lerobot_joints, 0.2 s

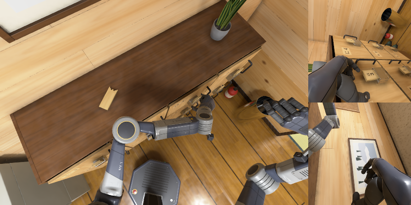R joints 35 74 -2 73 101 -92 -84, 554 -240 1541, 76 56 -34, -34 78 52, 33, tips 15 14 110, 15 80 110, 6 44 74, -10 41 66, -22 39 60. L joints -6 98 -105 65 61 -60 23, 612 -99 1208, 37 38 -85, -65 75 5, 38, tips 15 -10 124, 15 -83 125, 6 -44 74, -10 -40 66, -21 -39 60. Torso joints 784. Camera 326 88 2035, 28 5 -96, 21 -98 1
{"right_j1.pos": 34.5, "right_j2.pos": 74.1, "right_j3.pos": -2.0, "right_j4.pos": 73.0, "right_j5.pos": 101.0, "right_j6.pos": -91.9, "right_j7.pos": -84.2, "right_grip.pos": 35, "right_thumb_x.pos": 15.4, "right_thumb_y.pos": 13.7, "right_thumb_z.pos": 109.6, "right_index_x.pos": 15.4, "right_index_y.pos": 80.5, "right_index_z.pos": 110.5, "right_middle_x.pos": 6.4, "right_middle_y.pos": 43.7, "right_middle_z.pos": 74.1, "right_ring_x.pos": -9.9, "right_ring_y.pos": 40.6, "right_ring_z.pos": 65.6, "right_little_x.pos": -21.6, "right_little_y.pos": 38.8, "right_little_z.pos": 59.6, "left_j1.pos": -5.8, "left_j2.pos": 98.4, "left_j3.pos": -104.7, "left_j4.pos": 64.9, "left_j5.pos": 61.1, "left_j6.pos": -59.6, "left_j7.pos": 23.3, "left_grip.pos": 40, "left_thumb_x.pos": 15.2, "left_thumb_y.pos": -10.0, "left_thumb_z.pos": 124.4, "left_index_x.pos": 14.9, "left_index_y.pos": -83.0, "left_index_z.pos": 125.2, "left_middle_x.pos": 6.2, "left_middle_y.pos": -43.5, "left_middle_z.pos": 74.4, "left_ring_x.pos": -9.5, "left_ring_y.pos": -40.2, "left_ring_z.pos": 66.0, "left_little_x.pos": -21.0, "left_little_y.pos": -39.1, "left_little_z.pos": 59.5, "t1.pos": 784.1}

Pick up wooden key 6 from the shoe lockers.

{"right_j1.pos": 34.6, "right_j2.pos": 74.2, "right_j3.pos": -2.0, "right_j4.pos": 72.9, "right_j5.pos": 101.1, "right_j6.pos": -92.0, "right_j7.pos": -84.3, "right_grip.pos": 35, "right_thumb_x.pos": 14.9, "right_thumb_y.pos": 13.6, "right_thumb_z.pos": 109.9, "right_index_x.pos": 15.4, "right_index_y.pos": 80.5, "right_index_z.pos": 110.5, "right_middle_x.pos": 6.5, "right_middle_y.pos": 43.7, "right_middle_z.pos": 74.2, "right_ring_x.pos": -9.9, "right_ring_y.pos": 40.3, "right_ring_z.pos": 65.2, "right_little_x.pos": -21.4, "right_little_y.pos": 38.7, "right_little_z.pos": 59.6, "left_j1.pos": 0.2, "left_j2.pos": 101.6, "left_j3.pos": -98.9, "left_j4.pos": 69.8, "left_j5.pos": 72.5, "left_j6.pos": -61.1, "left_j7.pos": 16.1, "left_grip.pos": 40, "left_thumb_x.pos": 15.0, "left_thumb_y.pos": -9.7, "left_thumb_z.pos": 124.4, "left_index_x.pos": 14.9, "left_index_y.pos": -83.1, "left_index_z.pos": 125.2, "left_middle_x.pos": 6.3, "left_middle_y.pos": -43.6, "left_middle_z.pos": 74.1, "left_ring_x.pos": -9.6, "left_ring_y.pos": -40.9, "left_ring_z.pos": 66.0, "left_little_x.pos": -21.6, "left_little_y.pos": -39.1, "left_little_z.pos": 58.9, "t1.pos": 784.0}
